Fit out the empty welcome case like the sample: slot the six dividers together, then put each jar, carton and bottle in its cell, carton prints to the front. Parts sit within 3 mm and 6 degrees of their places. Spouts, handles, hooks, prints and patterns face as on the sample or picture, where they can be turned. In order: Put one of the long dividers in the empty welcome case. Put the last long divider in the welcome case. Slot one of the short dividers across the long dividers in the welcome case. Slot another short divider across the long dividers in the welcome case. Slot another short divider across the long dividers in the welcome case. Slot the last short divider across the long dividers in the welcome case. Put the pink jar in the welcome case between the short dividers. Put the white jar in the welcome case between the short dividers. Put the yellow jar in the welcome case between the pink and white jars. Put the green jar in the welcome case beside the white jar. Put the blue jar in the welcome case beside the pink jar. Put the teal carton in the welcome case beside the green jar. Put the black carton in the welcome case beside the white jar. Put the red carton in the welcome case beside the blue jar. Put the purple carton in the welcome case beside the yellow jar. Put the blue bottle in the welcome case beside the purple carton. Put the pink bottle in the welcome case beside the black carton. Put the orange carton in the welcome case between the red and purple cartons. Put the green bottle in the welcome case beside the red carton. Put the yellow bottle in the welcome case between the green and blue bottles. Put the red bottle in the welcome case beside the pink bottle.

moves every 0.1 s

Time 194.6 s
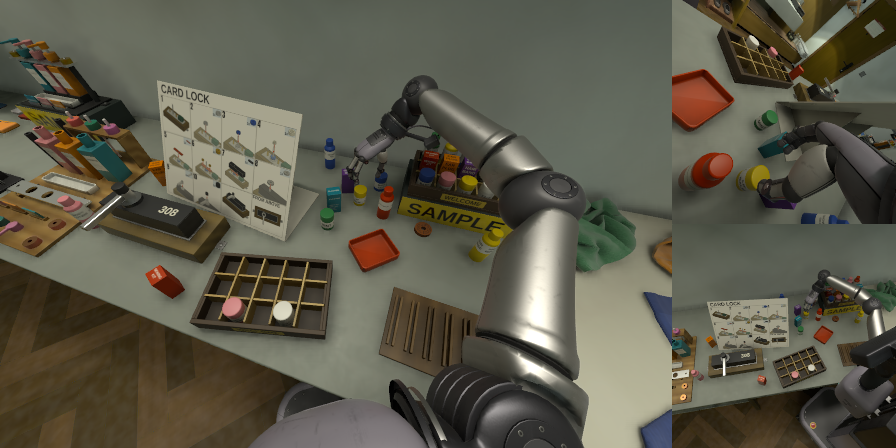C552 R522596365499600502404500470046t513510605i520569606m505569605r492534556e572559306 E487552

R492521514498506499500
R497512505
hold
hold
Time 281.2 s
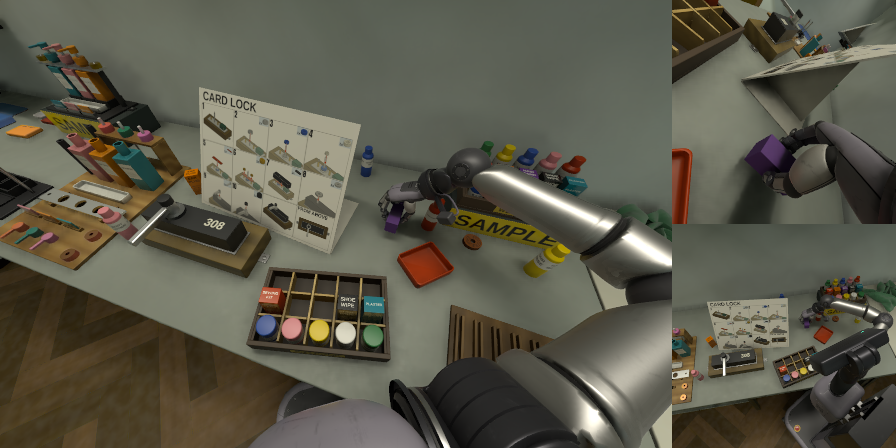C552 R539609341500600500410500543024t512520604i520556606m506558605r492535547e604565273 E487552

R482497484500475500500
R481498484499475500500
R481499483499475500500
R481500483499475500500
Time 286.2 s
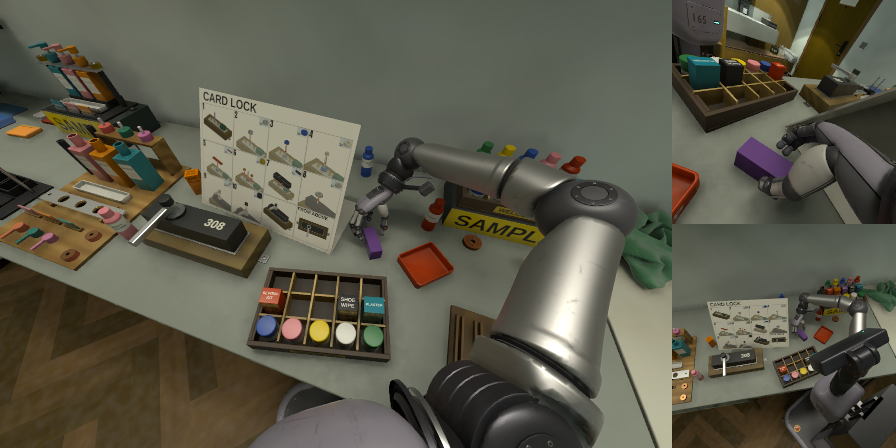C552 R525614333508591459402500481040t513513605i520565605m505566605r492534555e581557300 E487552

R497499510476499495500
R496499510477499495500
R497499509479499495500
R497500508481499495500
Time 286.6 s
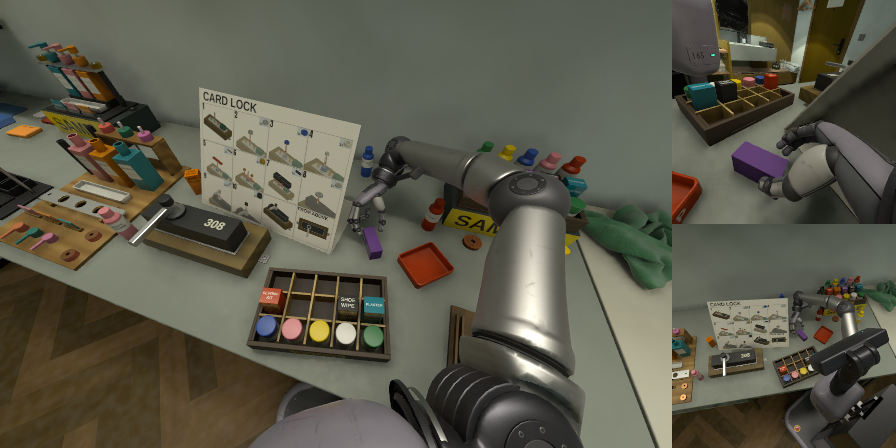C552 R524613336513575435402500480040t513513605i520565605m505566605r492534555e570561307 E487552

R498500505486499496500
R498500503490499498500
hold
hold
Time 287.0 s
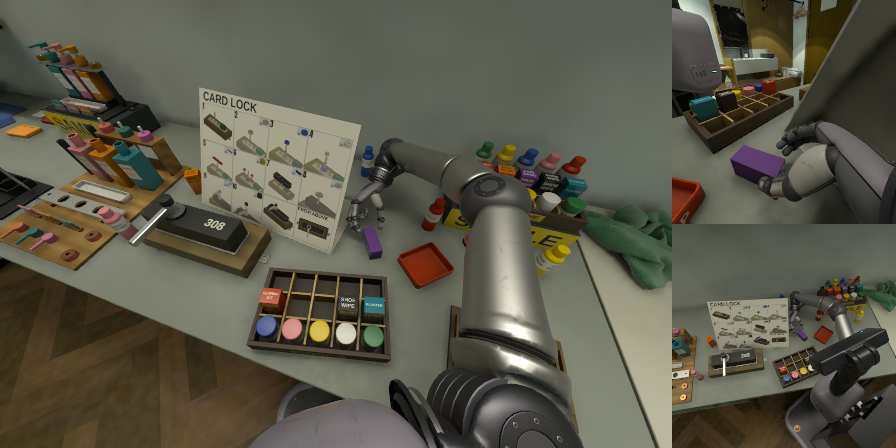C552 R524613337516565426402500479040t513513605i520565605m505566605r492534555e563565311 E487552

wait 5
R500499499
hold
hold
R500505499500501499500
R500511498
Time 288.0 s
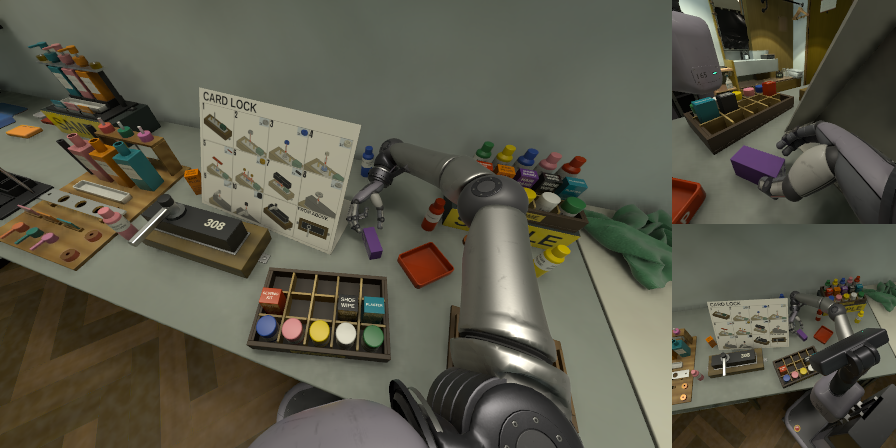C552 R524613337516564425402500479040t513513605i520565605m505566605r492534555e563565311 E487552

R500515498500502499500
R500515499501502500500
R500510499
hold
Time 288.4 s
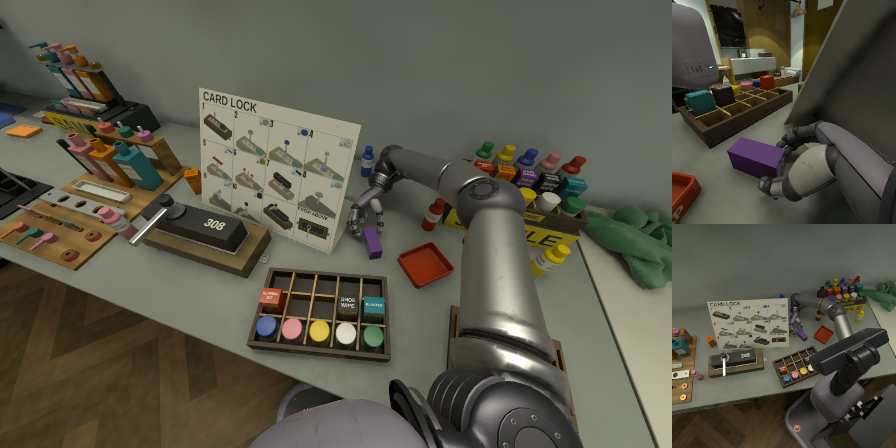C552 R524618337515565425402500481040t513513605i520565605m505566605r492534555e563567311 E487552

hold
hold
hold
Rt500505500i500496500m500496500
Ri500495500m500495500
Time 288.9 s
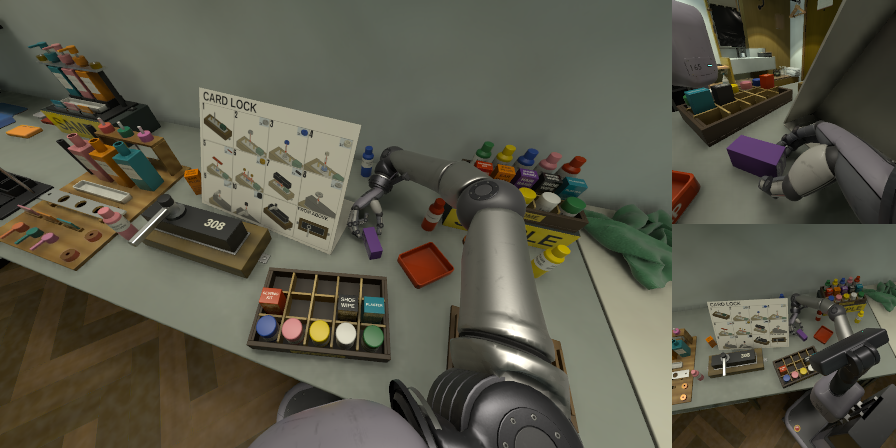C552 R524618337515565425402500481036t513515605i520563605m505564605r492534555e563567311 E487552

Rt500505500m500495500
Rt500505500i500496500m500495500
Rt500505500i500496500m500495500
Rt500505500i500496500m500495500
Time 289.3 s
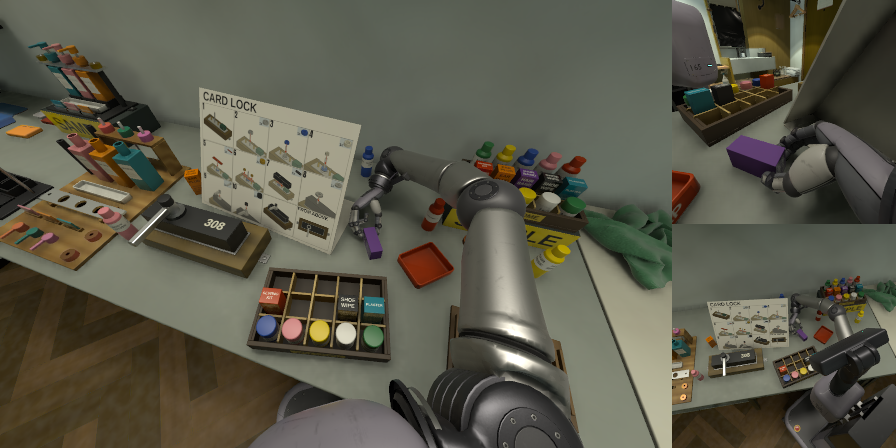C552 R524618337515565425402500481027t513519605i520559605m505559605r492534555e563567311 E487552

Rt499500500i500496500m500501500
Rt500505499i500499500m500498499
Rt500510497i500498499m500496498r500500498
Rt501513497i500497499m500494498
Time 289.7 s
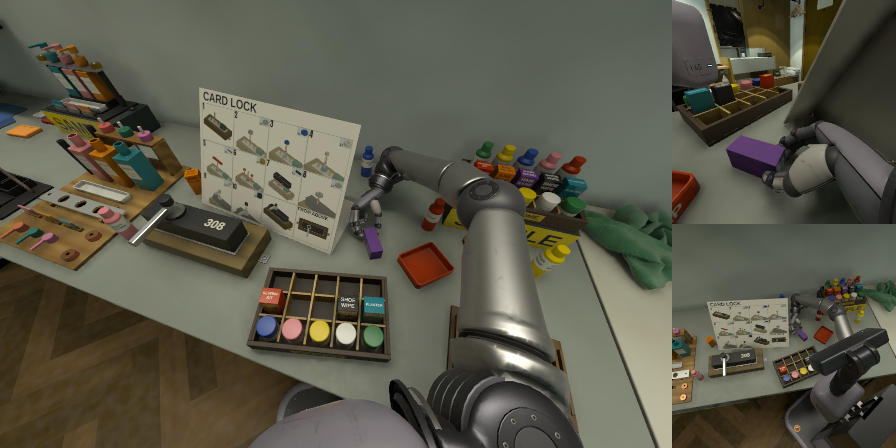C552 R524618337515565425402500481025t513521604i520558605m506558605r492534554e563567311 E487552

Ri499495499r500500497
hold
Rr500500498
Rr500500498
hold
Rr500500498
hold
R500498499r500501498
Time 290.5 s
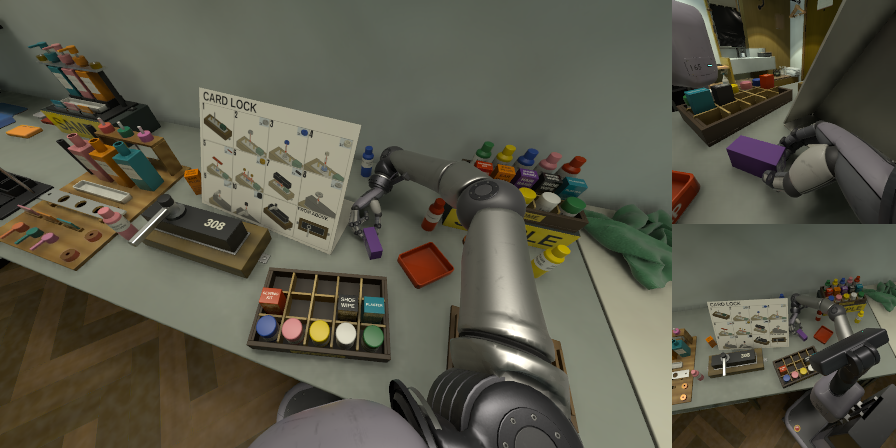C552 R524618337515565425402500481024t513521604i519558605m506558605r492534549e563567311 E487552

R500491498
R500480495501499500500
R500468482505495501500r500501499
R501459467510491502500e536467477
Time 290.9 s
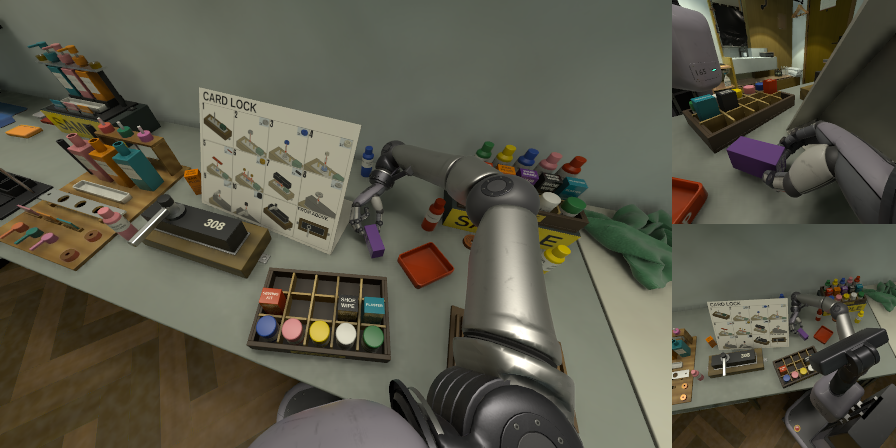C552 R524612334516567427402500478024t513521604i519558605m506558605r492535548e566564309 E487552

R502454452515488504500
R503454443518485506500
R503456439519484507500
R503458437519483508500
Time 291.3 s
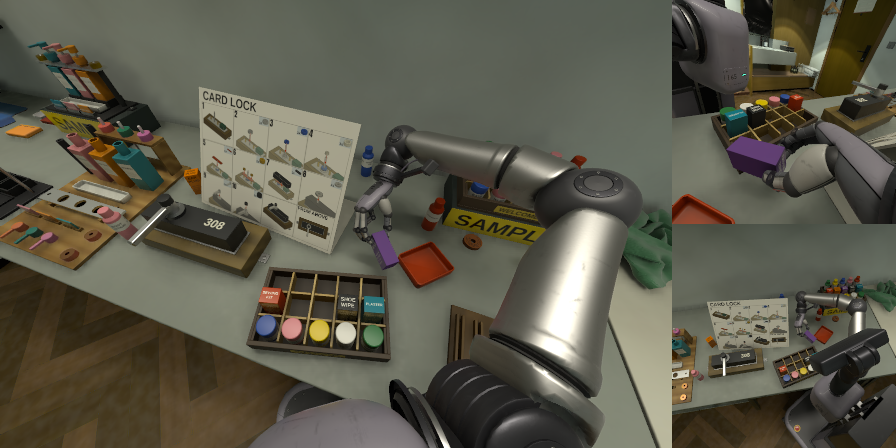C552 R525598319522580444407500464024t513521604i519558605m506558605r492536547e580552299 E487552

R503459436518483508500
R503460436518483509500
R504461436518483510500
R504463438517483511500
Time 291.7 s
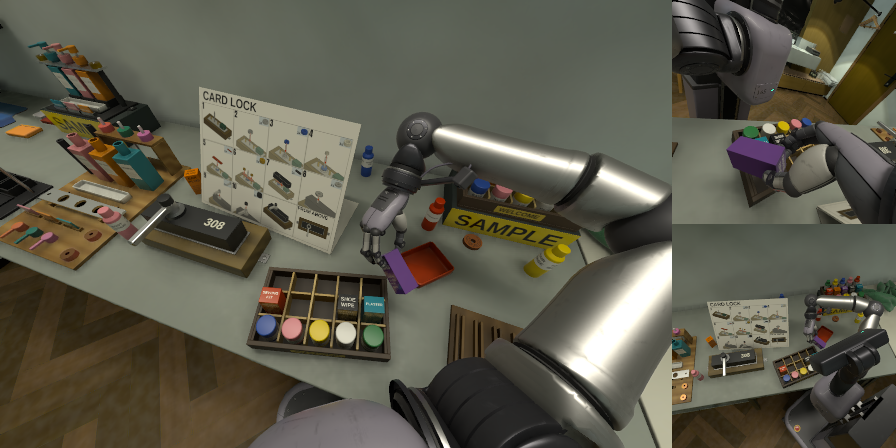C552 R527586300522591465415500447024t513521604i519558605m506558605r492536547e592549286 E487552

R502465442517483512500
R500468448516483512500
R497471456515483513500
R494475463514483513500
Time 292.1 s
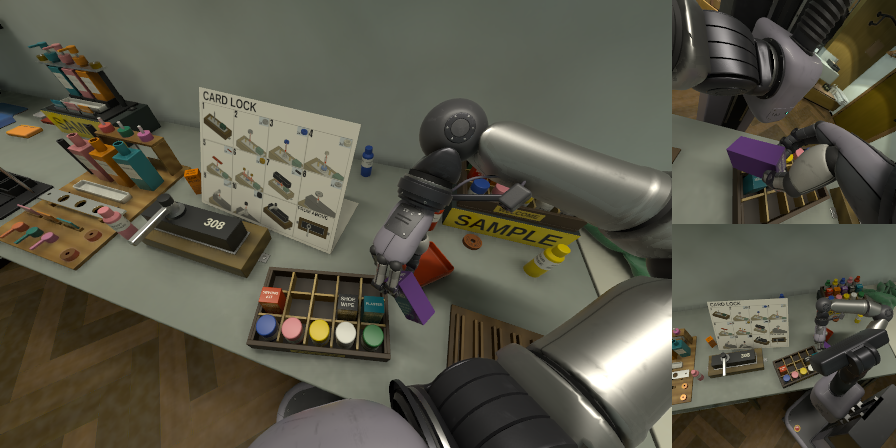C552 R526577285513598486426500433024t513521604i519558605m506558605r492536547e599551277 E487552

R491479471514483514500
R488482477513483515500
R485485484512483516500
R483488490512483516500
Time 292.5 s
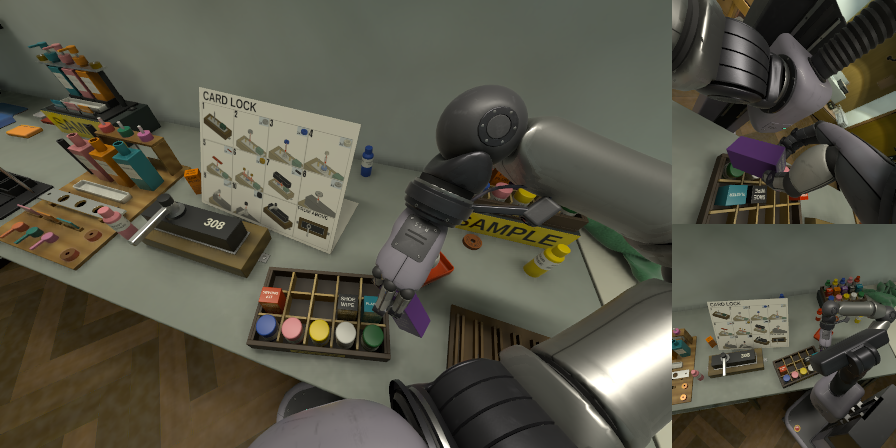C552 R522571278498600501440500420024t513521604i519558605m506558605r492536547e600551274 E487552

R480491496511483517500
R478494500511484517500
R477496505510484518500
R475498509509484518500
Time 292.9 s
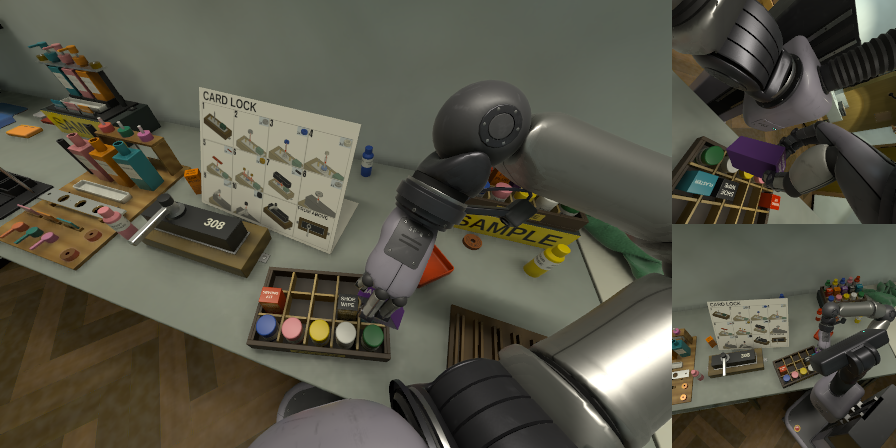C552 R515569279478597511455500411024t513521604i519558605m506558605r492536547e599549275 E487552

R474501512508483519500
R473505514507483519500
R473510515506483520500
R473517515506483520500
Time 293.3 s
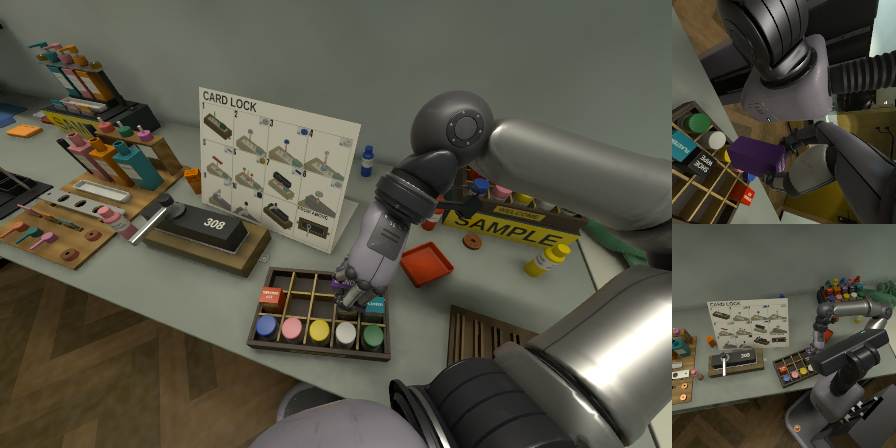C552 R507571283457589512472499404024t513521604i519558605m506558605r492536547e597548278 E487552

R474529515505484520500
R475541515504485519500e495518519
R480551512503488515500
R486554508502492510500
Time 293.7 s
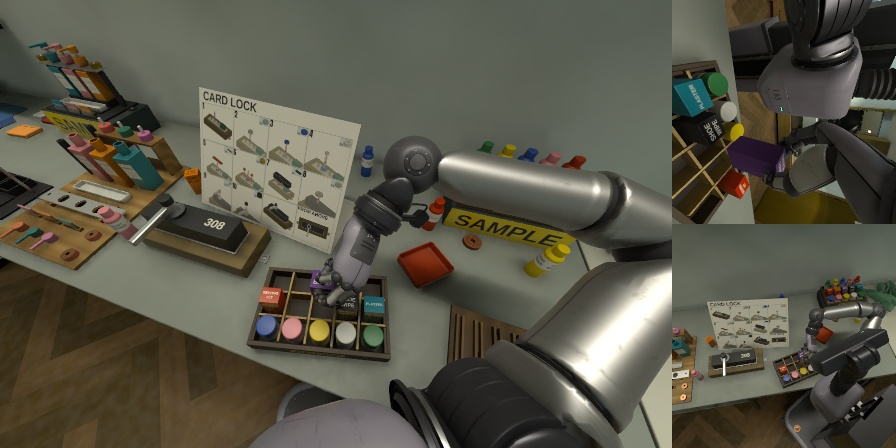C552 R499581287440580508486499401024t513521604i519558605m506558605r492536547e595553284 E487552

R492545503
R496532500501498503500
R499517499
hold
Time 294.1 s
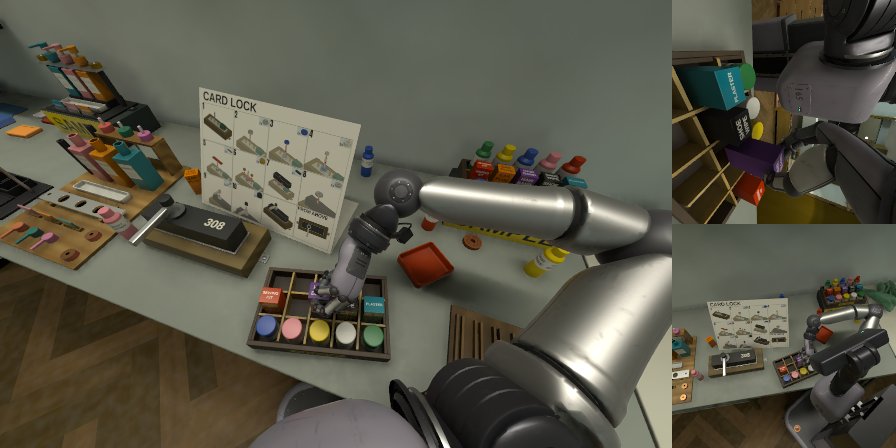C552 R498593288436576506490500400024t513521604i519558605m506558605r492536547e595557286 E487552

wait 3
R499500500
hold
hold
R498501501
Ri500494499m499494499r500501499
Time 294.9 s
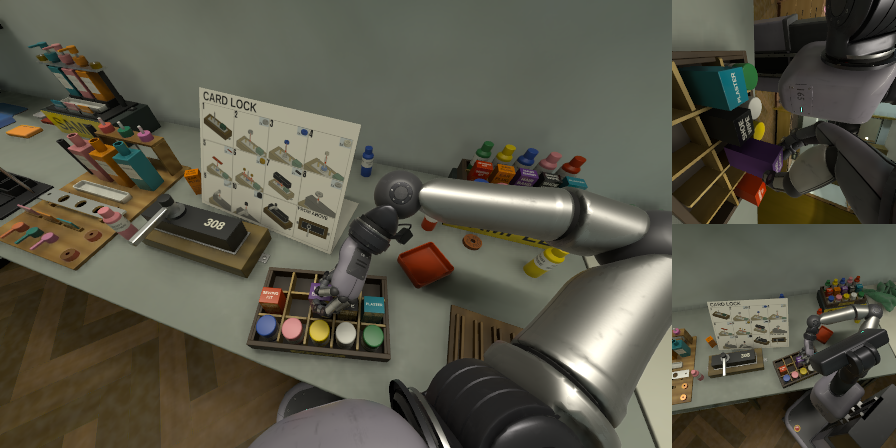C552 R498594288436576507490500400024t513521604i519558605m506558605r492536547e595557286 E487552

hold
hold
hold
R500506500500498501500
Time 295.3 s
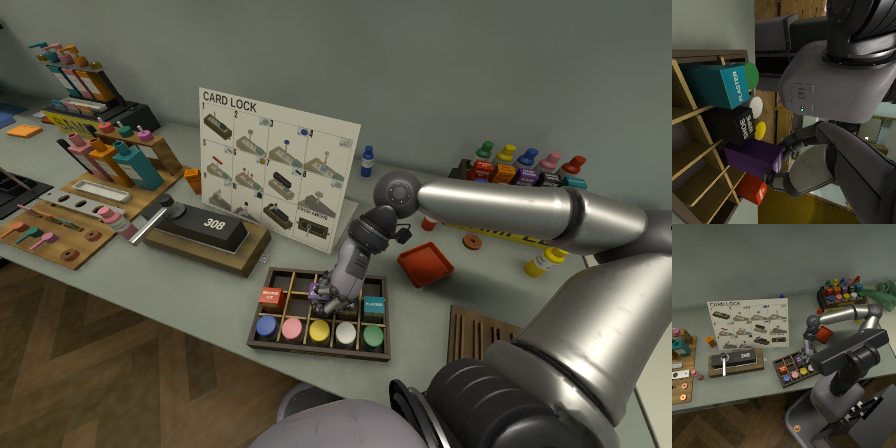C552 R497594288436576507490500401024t513521604i520558605m505558606r492537547e595557286 E487552

R501513501499496502500
R501520501499496502500
R501523500
R500521500
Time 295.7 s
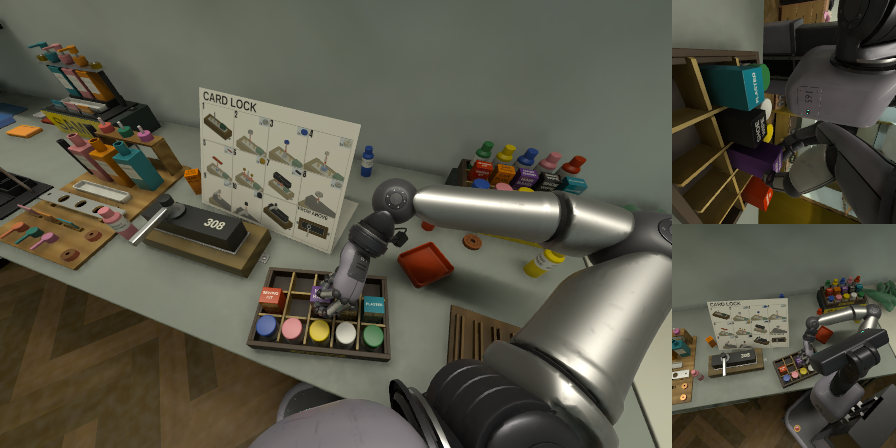C552 R498599289434575504494499400024t513521604i520558605m505558606r492537547e595559287 E487552

R499516499
R499510499
hold
R499503500
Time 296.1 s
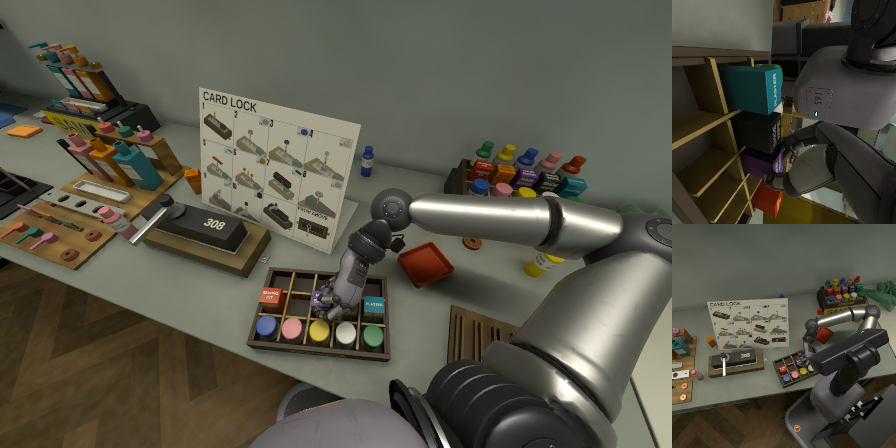C552 R498603288434575503494499400024t513521604i520558605m505558606r492537547e595560288 E487552

hold
hold
hold
Rt501508499i500496499m500496499
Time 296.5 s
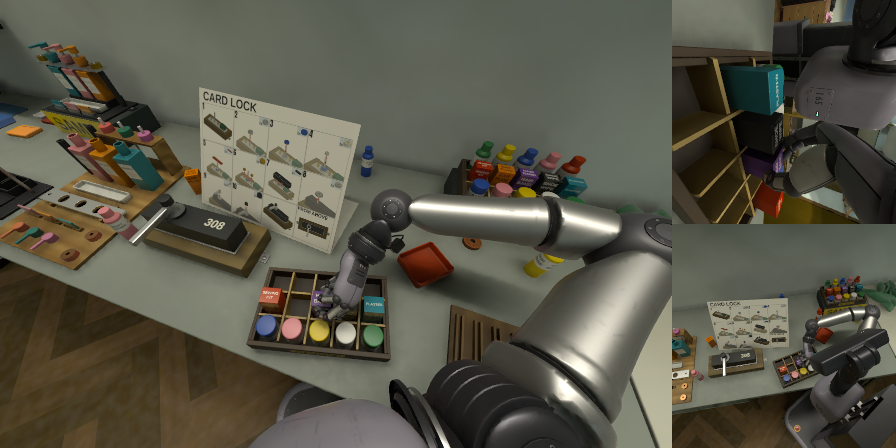C552 R498604289434575503494499400024t513521604i520558605m505558606r492537547e595560288 E487552

Rt500503500i500499500m500499500
Rt500499500i500501500m500501500
Rt500498500i500502500m500502500
Rt500497500i500504500m500503500
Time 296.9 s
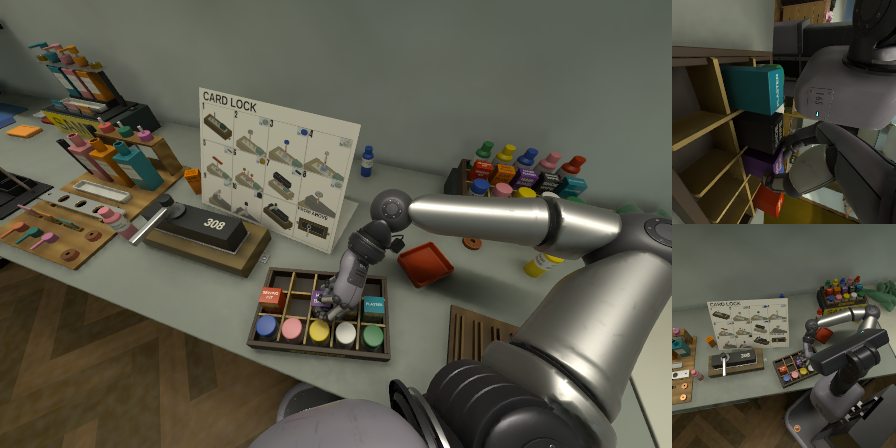C552 R498604289434575503494499400028t513518605i520560606m505559606r492537547e595560288 E487552

Rt500496500i500504500m500504500
Ri500504500m500504500r500499504
Ri500502500
Rr500499504
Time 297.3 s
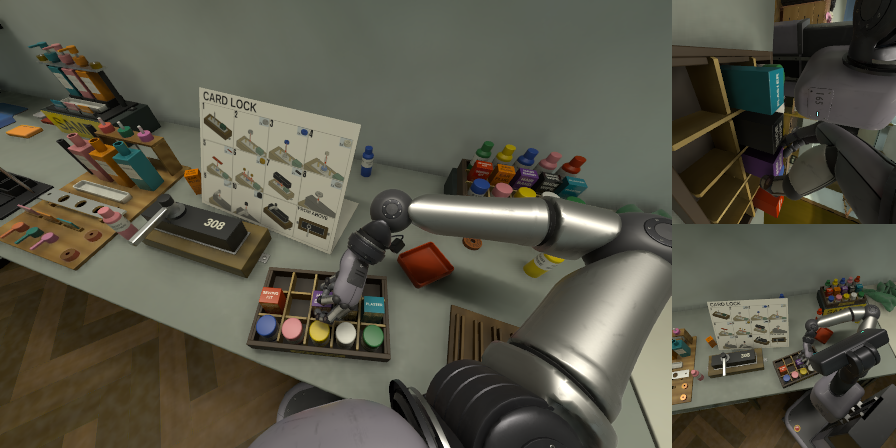C552 R498604289434575503494499400036t512515605i520564606m505564606r492536550e595560288 E487552

Rr500499504
R499498499r500499504
R500491499r500499504
R501480501500501500500
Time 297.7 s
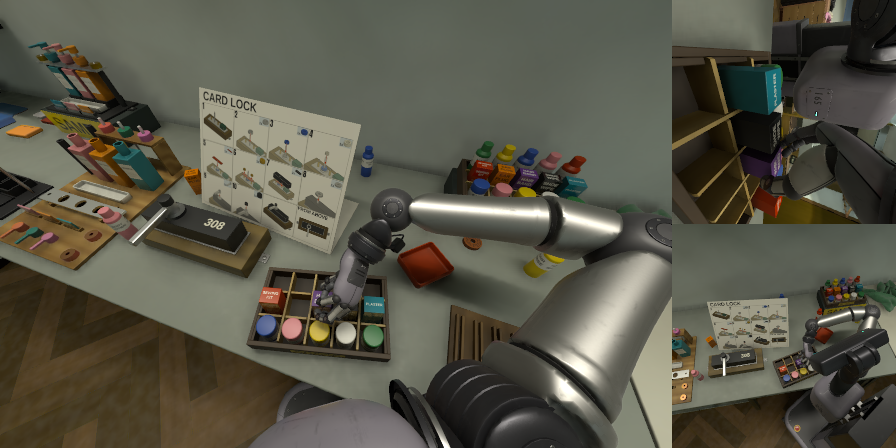C552 R498603288434575503494499400036t512515605i520564606m505564606r492534554e595560288 E487552

R508468509500505499500
R516461520500510499500
R526463531500517498500
R533469539500521498500
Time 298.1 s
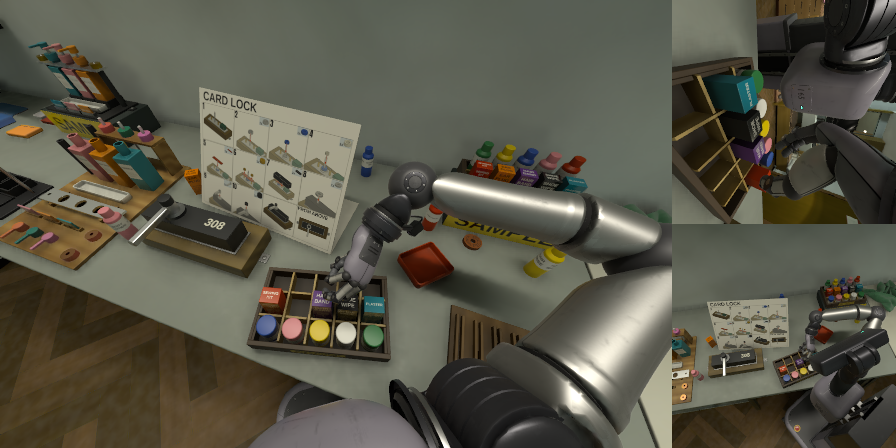C552 R503592295436576511482499402036t512515605i520564606m505564606r492534555e598559283 E487552

R538478544500524498500
R540485546499525498500
R541490547499526497500
R541492548499526497500
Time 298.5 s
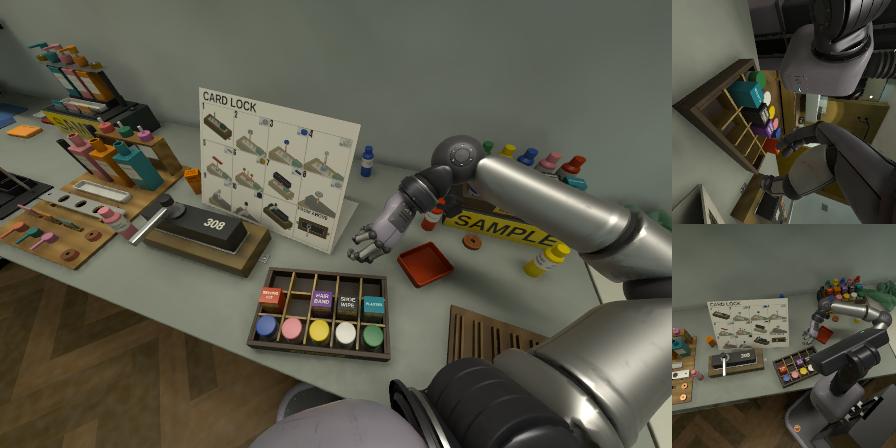C552 R516587310443578527457499410036t512515605i520564606m505564606r492534555e603564275 E487552

R539494549499526497500
R536495550499526498500
R532495550499526498500
R528495552499527498500
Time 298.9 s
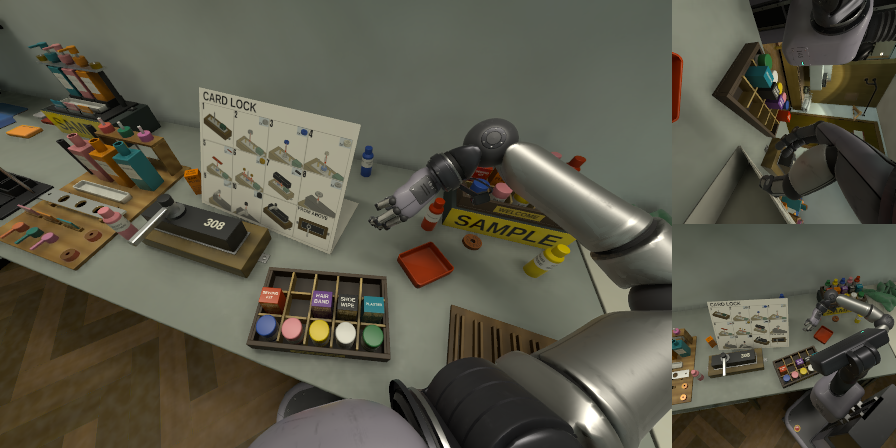C552 R527586324452579539436499423036t512515605i520564606m505564606r492534555e605567272 E487552

R523495553499527498500
R518496555498527498500
R512497556498526498500
R507497558498526498500
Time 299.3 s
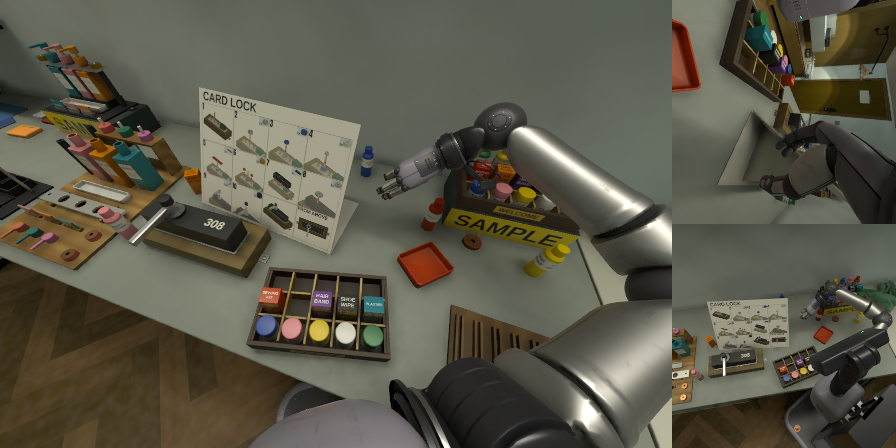C552 R534584342467581549417499445036t512515605i520564606m505564606r492534555e603564274 E487552

R501498559498526498500
R497498561499526498500e480482527
R492498562499526499500e475482532
R489499563499526499500
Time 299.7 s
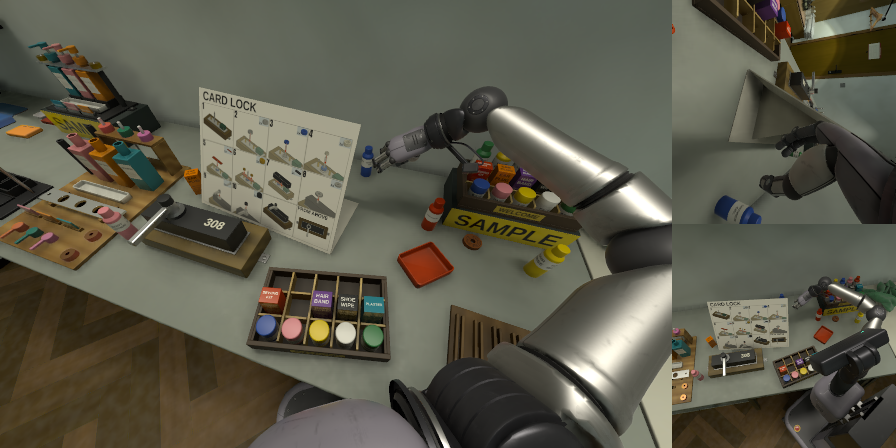C552 R534584363485583554404500473036t512515605i520564606m505564606r492534555e598558283 E487552

R486499564498526499500
R485500564498526499500
R484501565498526500500
R485503564499526500500
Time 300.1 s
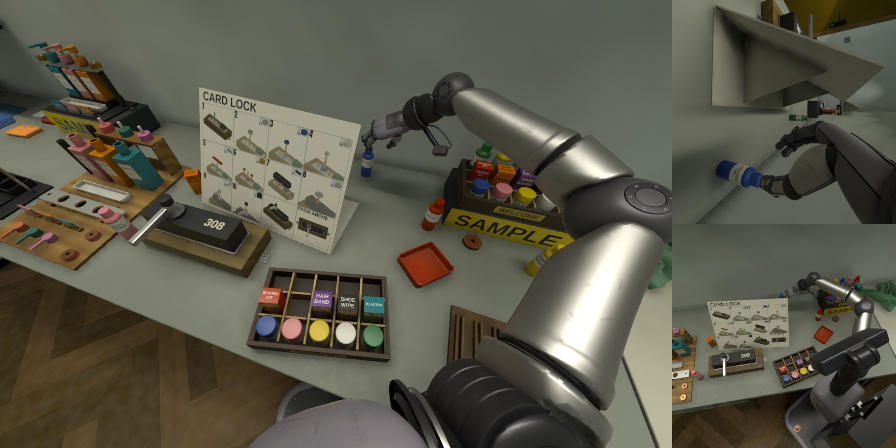C552 R531585384500585553400500501036t512515605i520564606m505564606r492534555e586552294 E487552

R485508560499525500500
R487512552499522500500
R490515536500515500500
R494514521
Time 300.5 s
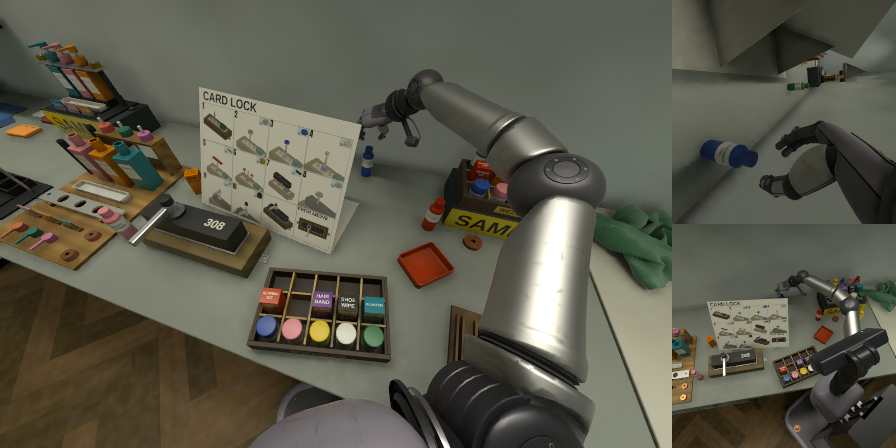C552 R528588399512585551403500522036t512515605i520564606m505564606r492534555e572550303 E487552

R497510508
R498505502
R498502499500501500500
hold
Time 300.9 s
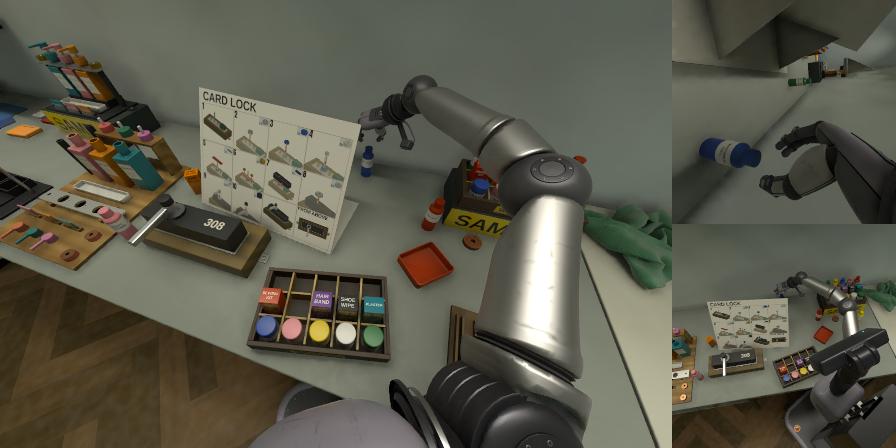C552 R528591400513585551403500524036t512515605i520564606m505564606r492534555e570551305 E487552

R499499499
hold
R500500499
R499507499
R499515498
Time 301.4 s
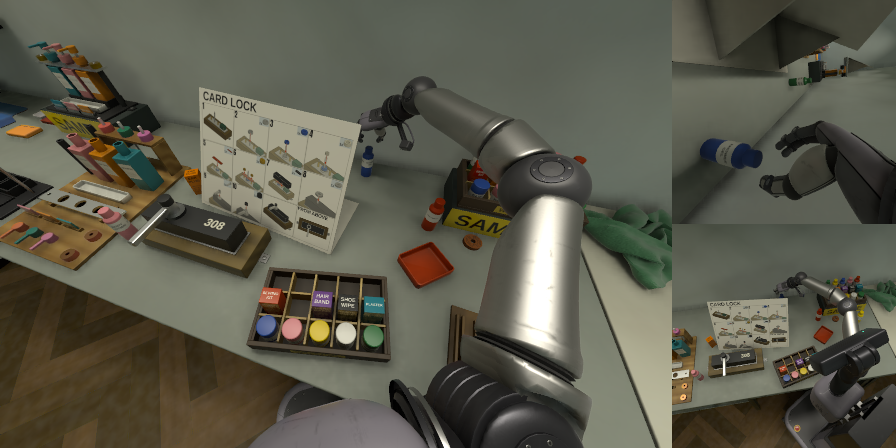C552 R528592400513585550403500525036t512515605i520564606m505564606r492534555e570552305 E487552

R500520498
R500521498
R499519499
R499516499
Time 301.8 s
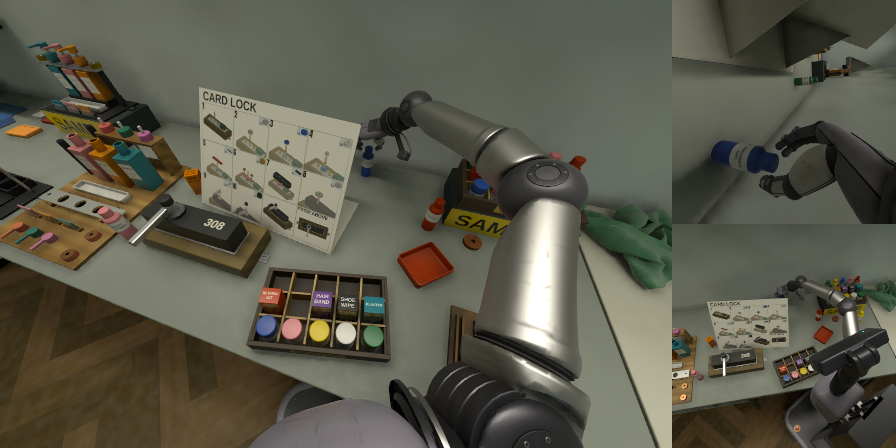C552 R528598400513585550403500525036t512515605i520564606m505564606r492534555e570554305 E487552

hold
hold
hold
hold
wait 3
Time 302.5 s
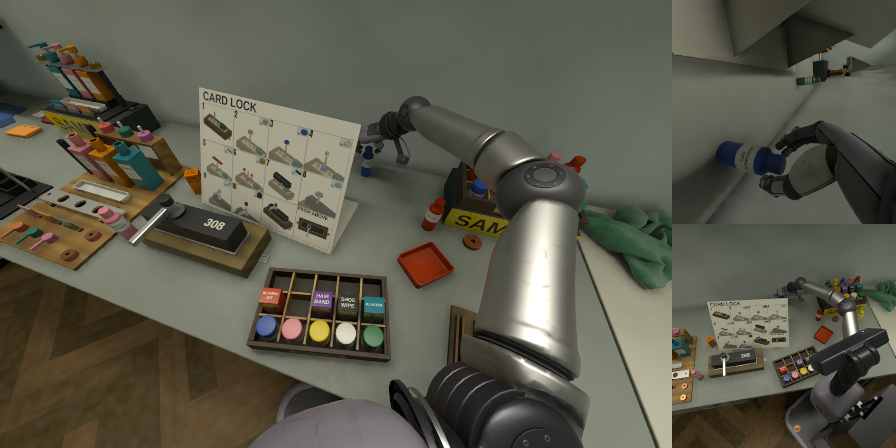C552 R528600400513585550403500525036t512515605i520564606m505564606r492534555e571555305 E487552

R500498498
hold
hold
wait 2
Rt500506500i500494500m500494500
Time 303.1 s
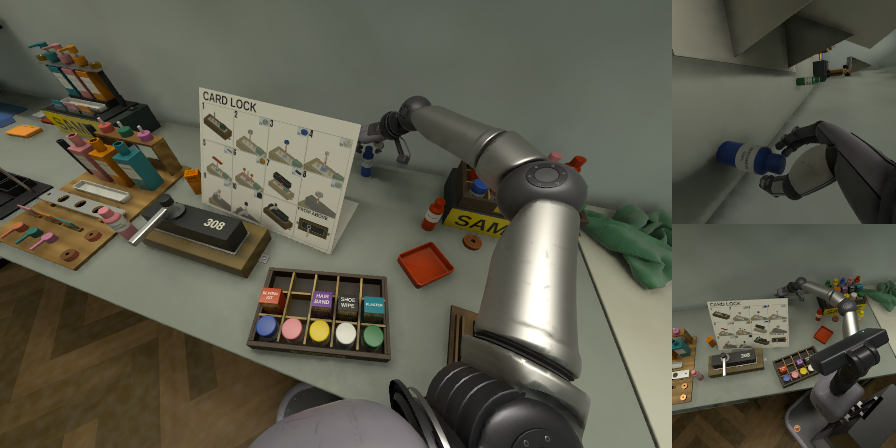C552 R528600400513585550403500525036t512515605i520564606m505564606r492534555e571555305 E487552

hold
Rt500506500i500494500m500494500
Rt500506500i500494500m500494500
Rt500505500i500494500m500494500
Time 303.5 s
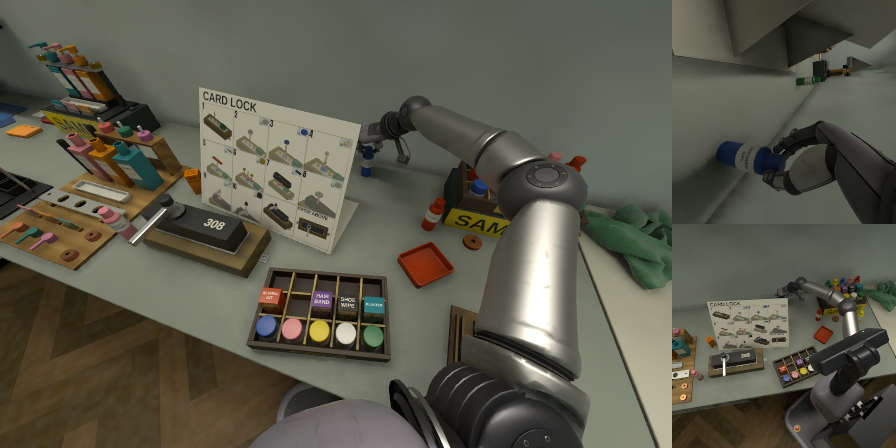C552 R528600400513585550403500525020t513523605i520556606m505555606r492534555e571555305 E487552

Rt500505500i500494500m500493500
Rt500500499i500499499m500493499
Rt501509498i499496499m500496498
Rt502518494i499493497m500494496r500500497
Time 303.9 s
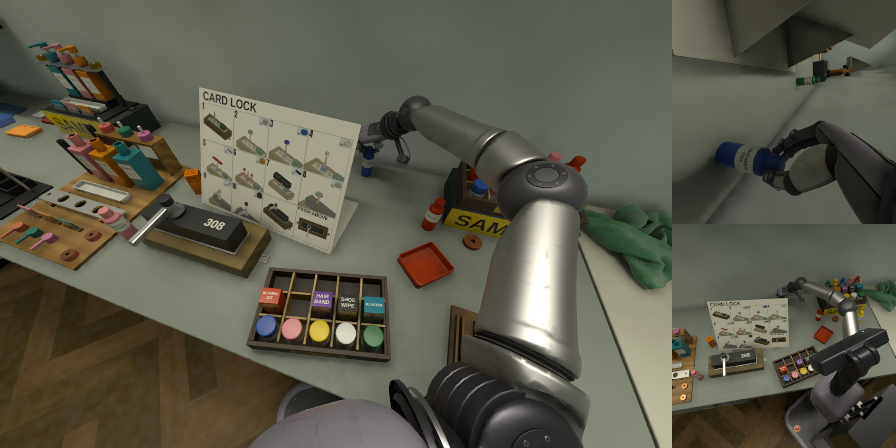C552 R528600400513585550403500525017t513523605i520553605m505552606r492534555e571554305 E487552

Rt502524492i498490497m499492495
R499494498
R500485496500499500500t502521493i498489497m499490496r500500498
R502476486500495500500r500500498e512494492
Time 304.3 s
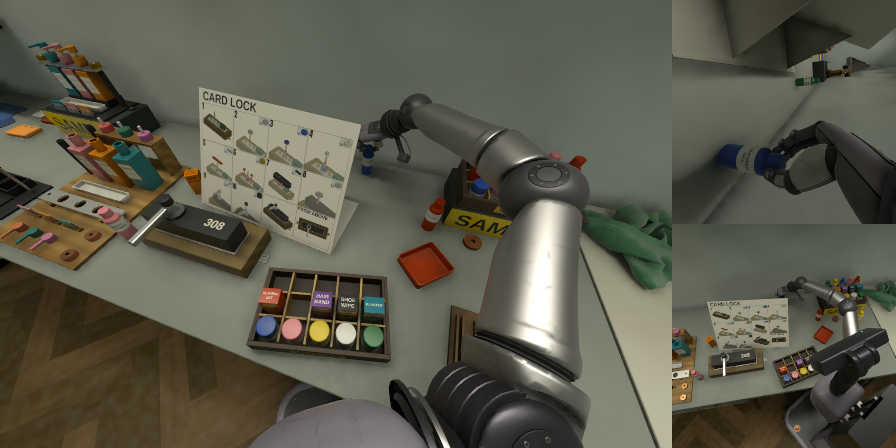C552 R528598399513585550403500524015t513525605i520553606m505553605r492534552e571554305 E487552

R506470469500489500500r500500498e527493482
R510469452500482500500
R513471440500477500500r500500498
R514475433500475500500
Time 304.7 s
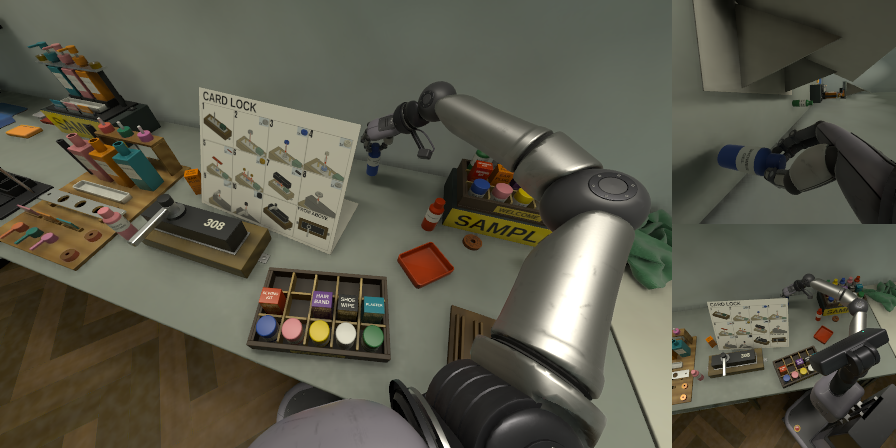C552 R531589386503585552400500506015t513525605i520553606m505552606r492534550e581552298 E487552

R514479430500473500500
R513481429500473500500r500501498
R511483430500472500500
R507485431500473500500
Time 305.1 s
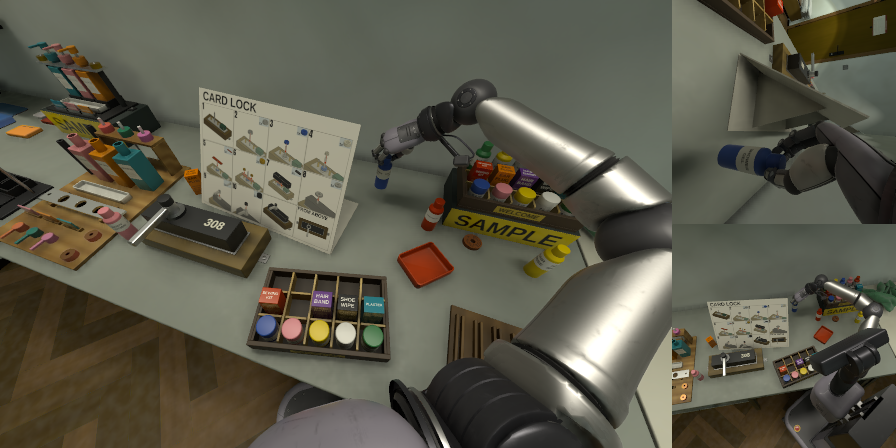C552 R535583364488585551403500478015t513525605i520553606m505552606r492535548e594555286 E487552

R502486433500472500500
R496488435499472499500t501520493r500501499
R490490437499472499500
R483491440499473500500
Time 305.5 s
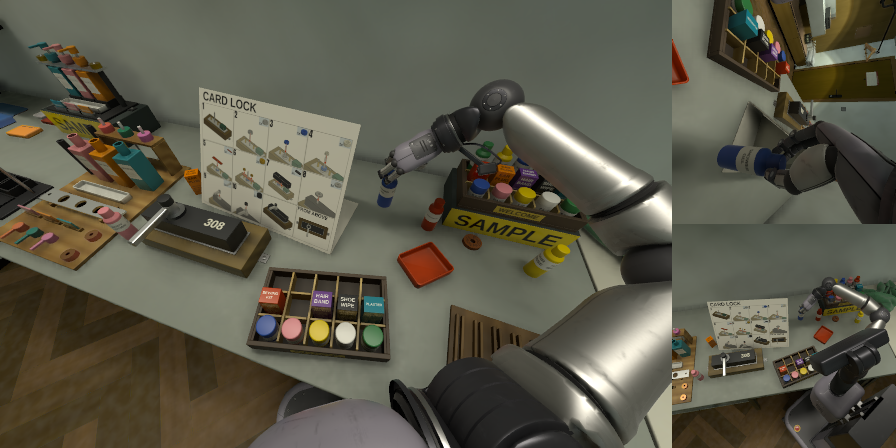C552 R533580344475585546413501450015t512525604i520553606m505553606r492536547e600559279 E487552

R477493441499473500500
R470495444499473500500
R464496446499473500500
R459498448499472500500
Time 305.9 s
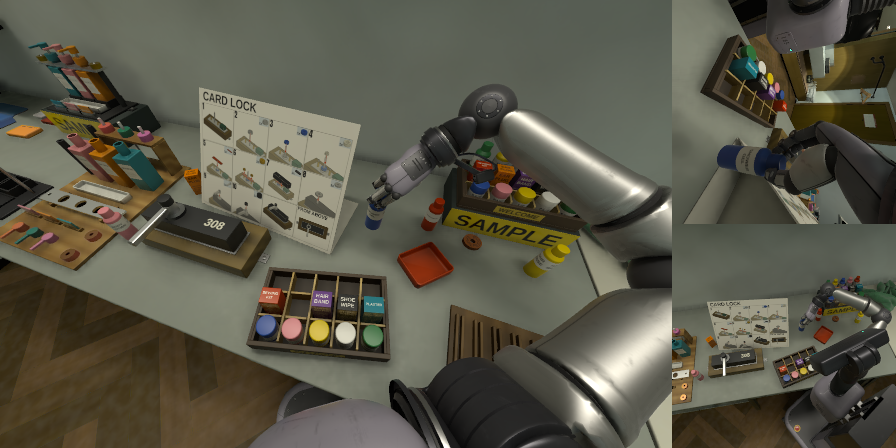C552 R523578327463585536431501428015t512525604i520553606m505553606r492536547e601559277 E487552

R455499449500473500500e489490514
R453501449500473500500
R452503450500473500500
R454507452499474500500
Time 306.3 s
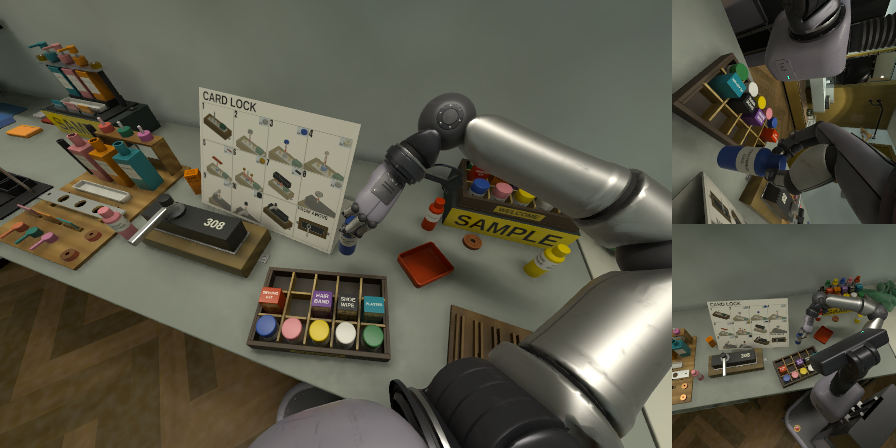C552 R509579311454585524455501411015t512525604i520553606m505553606r492536547e597555282 E487552

R457513456499476500500
R466516465499481500500
R479517478
R489514489500494500500
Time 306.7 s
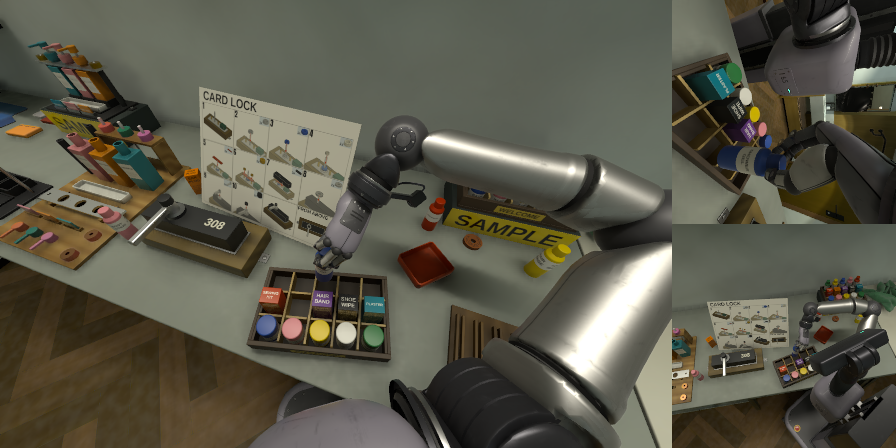C552 R499583300450586514473500404015t512525604i520553606m505553606r492536547e591551288 E487552

hold
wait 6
R499500500
hold
hold
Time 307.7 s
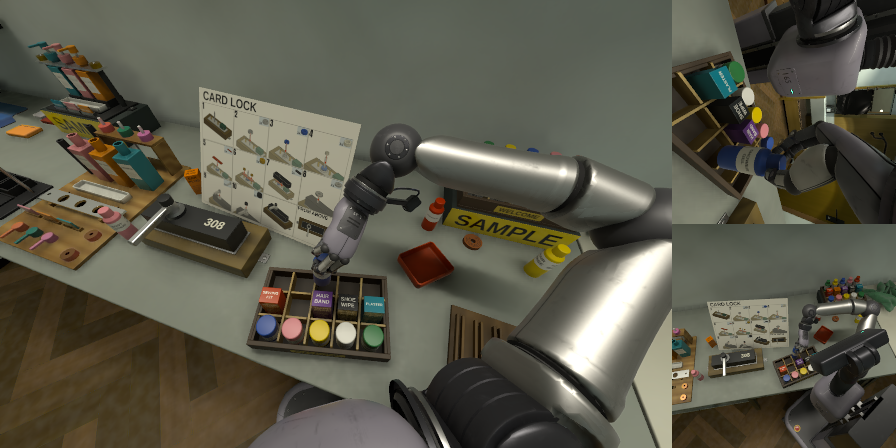C552 R498585300450586514474500403015t512525604i520553606m505553606r492536547e591551289 E487552

R500506501498501497500
R500512501496501494500
R500518500496501494500
R499522500497500495500
